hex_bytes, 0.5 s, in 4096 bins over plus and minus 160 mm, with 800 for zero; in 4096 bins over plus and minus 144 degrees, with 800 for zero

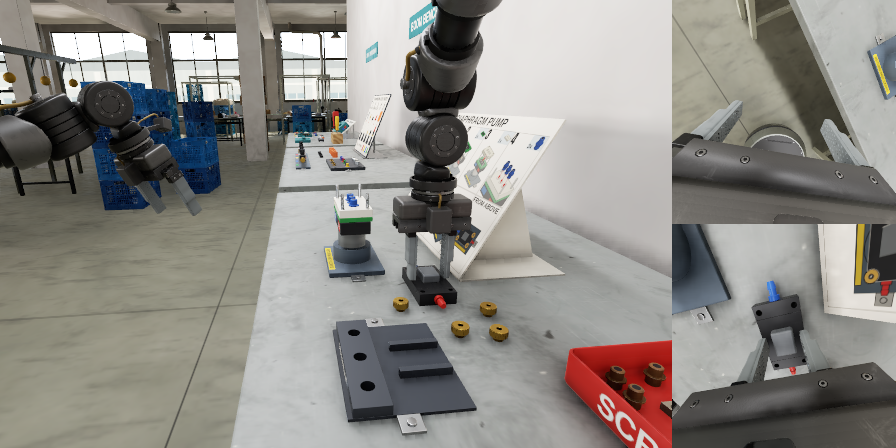R 144 263 590, 0 100 0, 100 0 10, 44. L -310 187 734, 32 91 27, 81 -11 -58, 110. Base. Camera 298, -1 29 96, 100 2 0

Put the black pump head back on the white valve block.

7FE8027FB800800800FEE800800800800800800000800800800
